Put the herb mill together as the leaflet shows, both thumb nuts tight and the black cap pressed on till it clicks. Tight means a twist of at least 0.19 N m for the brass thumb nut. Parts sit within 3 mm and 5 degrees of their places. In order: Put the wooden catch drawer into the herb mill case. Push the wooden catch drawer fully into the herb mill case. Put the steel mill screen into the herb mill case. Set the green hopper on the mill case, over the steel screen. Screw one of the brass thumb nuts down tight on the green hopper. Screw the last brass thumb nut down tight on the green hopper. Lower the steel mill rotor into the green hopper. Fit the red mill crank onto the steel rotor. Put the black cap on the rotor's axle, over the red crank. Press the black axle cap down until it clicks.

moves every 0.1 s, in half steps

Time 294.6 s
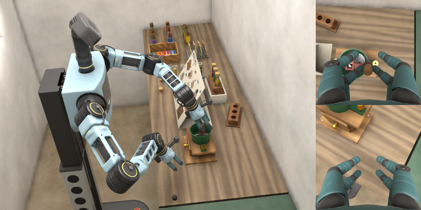C537 R495818550539588525554500416035t518475631i519526631m481526631r481475631e449747467 L534797589544590505511500401041t518529631i519471631m481483630r481516629e473745653

L497516503
L498516501
L498514501
R498502501 L498510501
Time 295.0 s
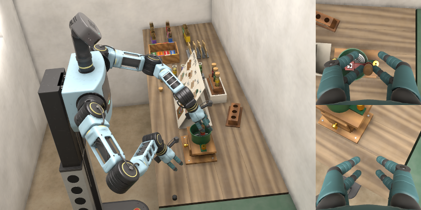C537 R495818550539588525554500416035t518475631i519526631m481526631r481475631e449747467 L534799589544590505511500401041t518529631i519471631m481483630r481516629e473746653

hold
hold
L498500501
L497500503
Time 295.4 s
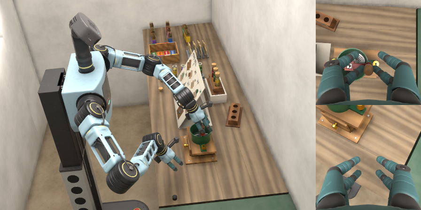C537 R495818550539588525554500416035t518475631i519526631m481526631r481475631e449747467 L534800589544590505511500401041t518529631i519471631m481484629r481517629e473746652

hold
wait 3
Lm500504498r500495498
Lm500493499r500508499
Lm500494498r500507499
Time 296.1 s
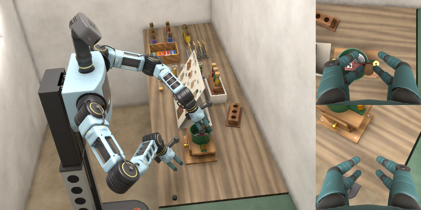C537 R495818550539588525555500416035t518475631i519526631m481526631r481475631e449747467 L534800589544590505511500401041t518529631i519471631m481482629r481520629e472746653

Lm500494498r500506498
Lm500491500r500508500
Lm500494502r500504502
Lm500497502r500502502
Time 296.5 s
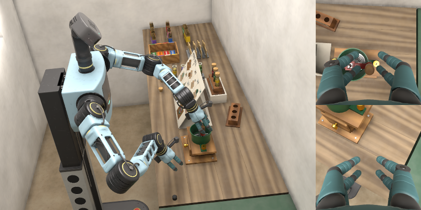C537 R495818550539588525555500416035t518475631i519526631m481526631r481475631e449747467 L534800589544590505511500401041t518529631i519471631m481474628r481527629e472746653

Lm500499502r500500502
Lm500500502
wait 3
R499504483 L498480501
R499506462498500501500 L495456504t500496499i500506499m500506499r500494499
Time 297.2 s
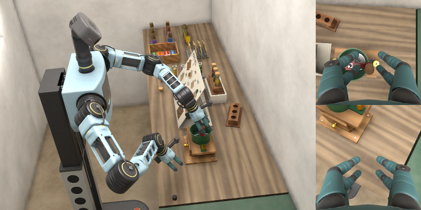C537 R495819549539589525554500416035t518475631i519526631m481526631r481475631e449747467 L534798589544590505511500401041t518529631i519472631m481473631r481527631e473746653

R501512432497498503500 L487428519t500497500i500503500m500501500r500499500
R501516411498498504500 L477416538t500495499i500507499m500508498r500493499
R501518395497498505500 L463410562t500500501i500500501m500498501r500501501
R501522392497498505500 L452414584502500499500m500498501r500502501
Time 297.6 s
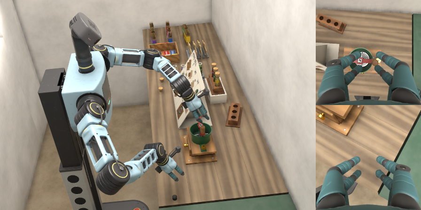C537 R495821534536590525555500417035t518475631i519526631m481526631r481475631e442740461 L531785595544590504511499401033t518525631i519476631m481477631r481523631e473741659

R501532408 L444416596m500496501
R501544432497498503500 L441418601502500499500
R500548459 L441418601i500499500
R499544480 L441418601502498499500
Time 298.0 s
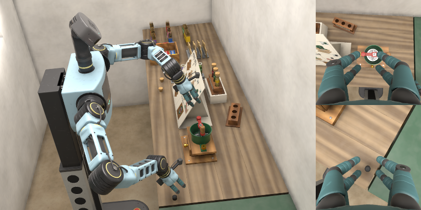C537 R496828523535591524556500417035t518475631i519526631m481526631r481475631e437737458 L521771611545589504511499401036t518526632i519474631m481474631r481526631e467736675

L439420602
R497514500 L441420601502500499500
L441424595
L447432586
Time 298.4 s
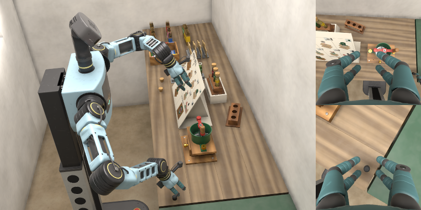C537 R496830523535591524556500417035t518475631i519526631m481526631r481475631e438738459 L512758627547588504511499401036t518526632i519474631m481474631r481526631e457730690

L458446569
L470460551
L482476531
hold
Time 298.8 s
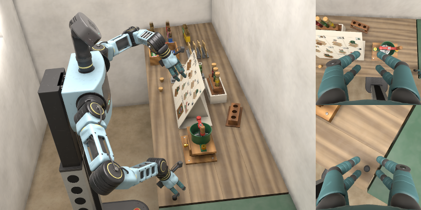C537 R495830523535591524556500417035t518475631i519526631m481526631r481475631e438738459 L508751635546589505511500401036t518526632i519474631m481474631r481526631e449727696

hold
hold
hold
R498518504
R498534510
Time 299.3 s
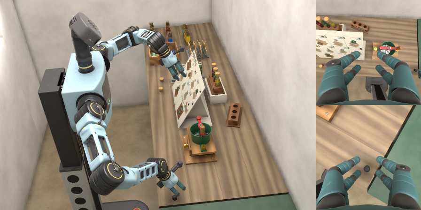C537 R496830523535591524556500417035t518475631i519526631m481526631r481475631e438739459 L507751635546589505511500401036t518526632i519474631m481474631r481526631e448727697

R498550510
R498556507
R498554504
R497546503 L497502500
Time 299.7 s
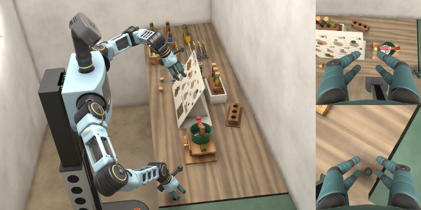C537 R496839525535591524556500417035t518475631i519526631m481526631r481475631e441744462 L508751635546589505511500401036t518526632i519474631m481474631r481526631e448727697

R497530500
R497516500
hold
hold
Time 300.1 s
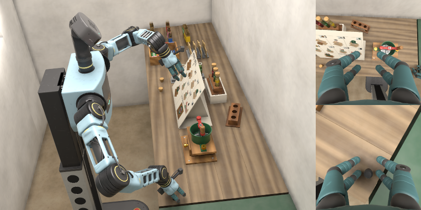C537 R495842524535591524556500417035t518475631i519526631m481526631r481475631e441746463 L507751635546589505511500401036t518526632i519474631m481474631r481526631e448727697

hold
Rm500496501r500504501
Rm500489497r500511497
Rm500489497r500511497
Rm500489497r500511497
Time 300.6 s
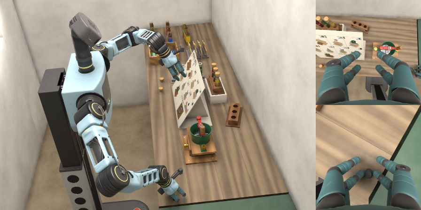C537 R495842524535591524556500417035t518475631i519526631m481518630r481483629e441746463 L507751635546589505511500401036t518526632i519474631m481474631r481526631e448727697

Rm500490497r500509498
Rm500490496r500510497
Rm500490496r500510496
hold
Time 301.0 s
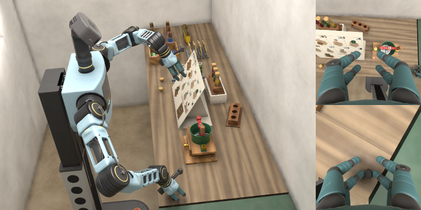C537 R495842524535591524556500417035t518475631i519526631m481517630r481483630e441746463 L507751635546589505511500401036t518526632i519474631m481474631r481526631e448727697

hold
R498480501
R499456506
R504432523502498499500
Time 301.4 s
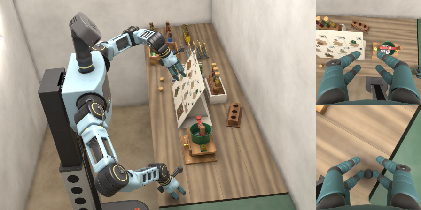C537 R496838525535591524556500417035t518475631i519526631m481517630r481483630e441744462 L508751635546589505511500401036t518526632i519474631m481474631r481526631e448727697

R510418546502494499500
R518412571500490500500e529486507
R523412590500488500500
R525414602500488500500
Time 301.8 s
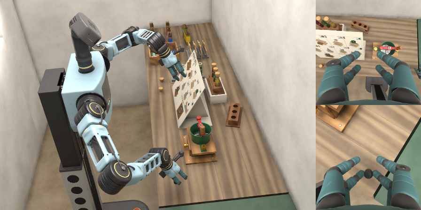C537 R498826534534591525560500420035t518475631i519526631m481517630r481483630e444742462 L507751635546589505511500401036t518526632i519474631m481474631r481526631e449727697

R524414607500488500500
R524414607500488500500
R524412607500488500500
R524414607500486500500
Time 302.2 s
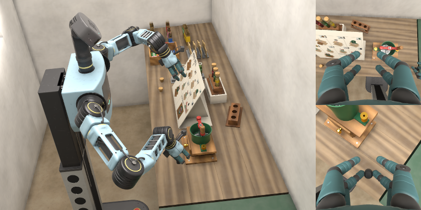C537 R503810554532591527566500424035t518475631i519526631m481517630r481483630e454744469 L507751635546589505511500401036t518526632i519474631m481474631r481526631e449727697

R525414609500486500500
R525414609503486500500e577494574
R525414609503488500500e577482577
R527414608502488499500e573480585
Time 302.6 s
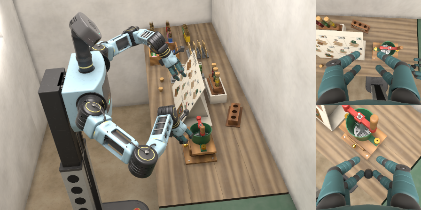C537 R508795572529591530571500430035t518475631i519526631m481517630r481483630e467743480 L508751635546589505511500401036t518526632i519474631m481474631r481526631e449727697

R530418608502486499500
R541436609500480500500
R558456610502474499500
R576488604502470499500
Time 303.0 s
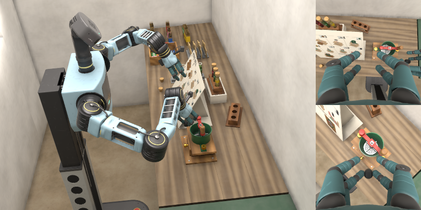C537 R515785590525591533579500438035t518475631i519526631m481517630r481483630e478740496 L507751635546589505511500401036t518526632i519474631m481474631r481526631e448727697

R588516593502466499500
R586540579502466499500
R578554563503470497500
R553556539502480496500
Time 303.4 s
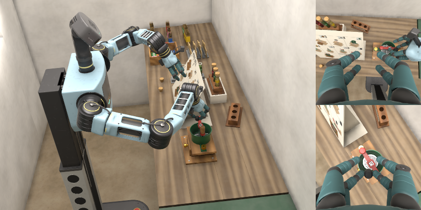C537 R528791603518591538589501454035t518475631i519526631m481517630r481483629e482740513 L508751635546589505511500401036t518526632i519474631m481474631r481526631e448726697

R529552520502488496500
R511538504
hold
hold
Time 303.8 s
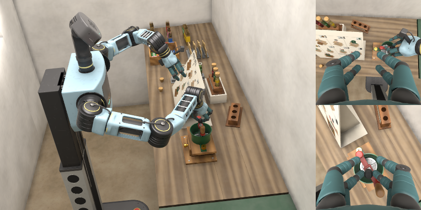C537 R531796605518590539590500457035t518475631i519526631m481517630r481483629e482743518 L507751635546589505511500401036t518526632i519474631m481474631r481526631e448726697

R499504498
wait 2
R500502500
R501506502500500503500
R501508504501500504500
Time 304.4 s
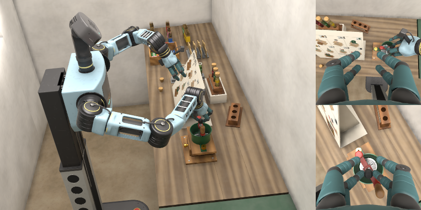C537 R531797605518590539590500457035t518475631i519526631m481517630r481483629e482743518 L507751635546589505511500401036t518526632i519474631m481474631r481526631e448727697

R500510503
R498510501
R499510498
R497510497
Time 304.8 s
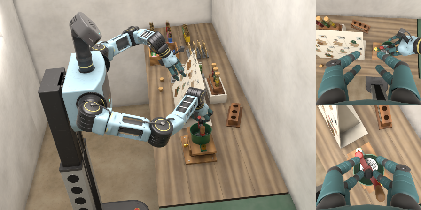C537 R531798606517591539590502457035t518475631i519526631m481517630r481483629e482744519 L507751635546589505511500401036t518526632i519474631m481474631r481526631e448727697

R499510498
R499510498
R497510500
R497510500
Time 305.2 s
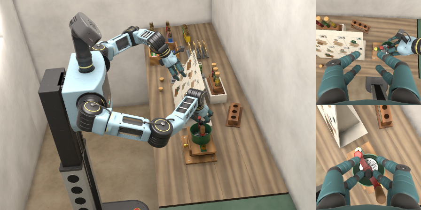C537 R531800606517591539590502457035t518475631i519526631m481517630r481483629e482744519 L507751635546589505511500401036t518526632i519474631m481474631r481526631e448727697

R497512500
R499512498
hold
hold
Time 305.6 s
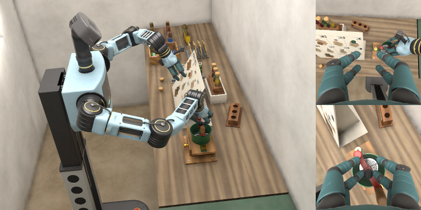C537 R531801606517591539590502457035t518475631i519526631m481516629r481483629e482745519 L507751635546589505511500401036t518526632i519474631m481474631r481526631e448727697

hold
Rt500502500i500496499m500501501r500500501
R499500498t500505499i500491498m500496500r500505500
R499490498t500509498i500486496m500490497r500511497
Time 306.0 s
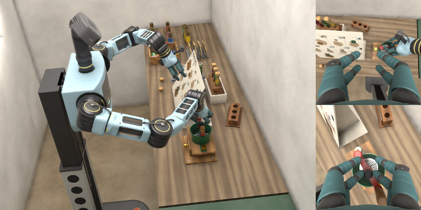C537 R531801605517591539590502457026t518478630i519520630m481517630r481483630e482745519 L507751635546589505511500401036t518526632i519474631m481474631r481526631e448727697

R499480498t500501500i500500501m500505501r500495501
R499472498m500507501r500493501
R497472497i500506502m500507501r500493501
R495480497m500503501r500497501
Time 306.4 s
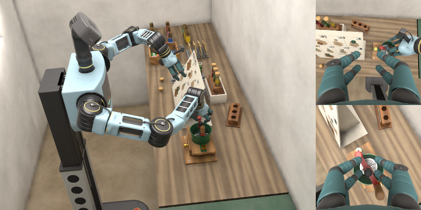C537 R531797605517591539590502457027t518478631i519521631m481523631r481477631e482743519 L507751635546589505511500401036t518526632i519474631m481474631r481526631e448727697

Rr500499500
Rm500499500r500501500
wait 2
Rt500504501i500495500m500494500r500506500
hold
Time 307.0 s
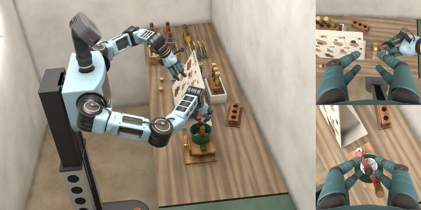C537 R531796605517591539590502457026t518478631i519521631m481521631r481479631e482743518 L507751635546589505511500401036t518526632i519474631m481474631r481526631e448727697

Rt500505500i500495500m500495500r500506500
Rt500506500i500495500m500494500r500506500
Rt500506500i500495500m500495500r500506500
Rt500506500i500495500m500495500r500506500
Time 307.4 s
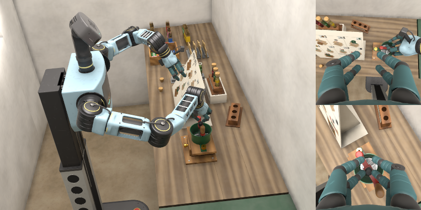C537 R531796605517591539590502457015t518485631i519516631m481515631r481485631e482743518 L507751635546589505511500401036t518526632i519474631m481474631r481526631e448727697

Rt500506500i500495500m500494500r500506500
Rt500506500i500495500m500495500r500506500
R499504498t500506500i500495500m500494500r500506500
R499508498t501505500i500495500m500494500
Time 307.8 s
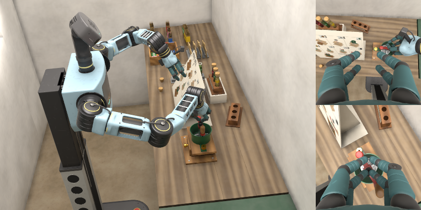C537 R531796605517591539590502457000t518493632i519509631m481508631r481493632e482743518 L507751635546589505511500401036t518526632i519474631m481474631r481526631e448727697

R499512498t501502500m500497500r500502500
R497514500t500506497i500491496m500491496r500510496
R497518500t500504498i500494497m500494497r500508497
R497522500t500504498
